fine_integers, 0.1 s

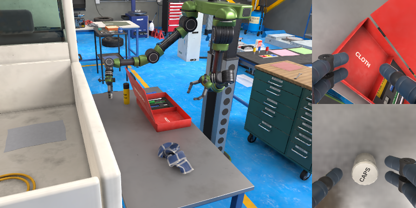R 728 -248 857, 0 0 -100, -33 -94 0, 56, tips 0 -38 145, 12 36 147, -12 36 147. L 361 358 1042, 68 -15 -72, 40 -74 54, 41, tips 0 30 145, 12 -29 147, -12 -29 146. Base. Camera 1187 1628 1703, -37 -82 -44, -91 41 2
72789,-24760,85739,-30950,5241,9,5650,0,-3778,14540,1152,3581,14695,-1152,3582,14695,36066,35846,104225,24514,8464,8909,4124,0,2974,14534,1152,-2854,14654,-1152,-2866,14633,0,0,0

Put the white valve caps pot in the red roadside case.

72803,-24768,85758,-30952,5239,-4,4721,0,-3278,14540,1151,3081,14695,-1152,3082,14695,36076,35845,104222,24514,8464,8908,4135,0,3010,14526,1151,-2840,14644,-1151,-2929,14626,3,3,-2
